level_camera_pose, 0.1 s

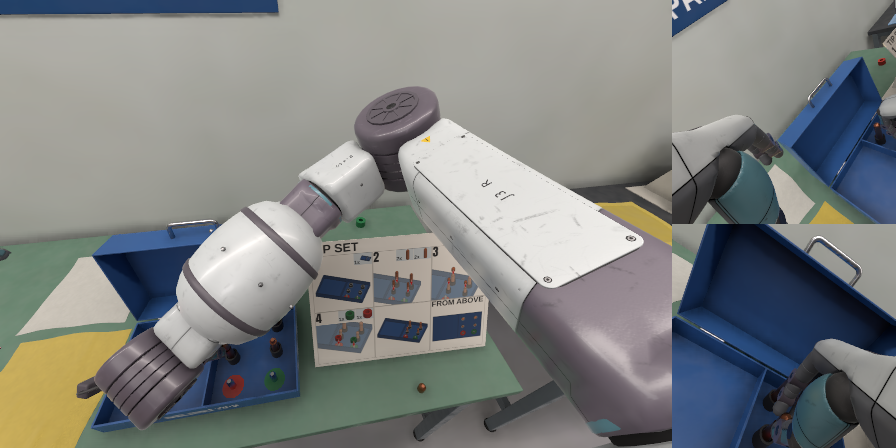R -246 553 233, 1 100 5, -7 -5 100, 5, tips 22 43 153, 30 69 155, 6 69 154. L -553 292 196, -1 100 1, -28 1 -96, 119, tips 22 14 152, 30 -130 154, 6 -130 154. Base. Head -10 42. Camera 649, 0 67 74, 100 0 0
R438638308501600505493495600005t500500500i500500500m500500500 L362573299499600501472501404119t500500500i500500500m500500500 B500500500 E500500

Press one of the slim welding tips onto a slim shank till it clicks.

R438639308501600505493495600000t500506499i500497499m501496499
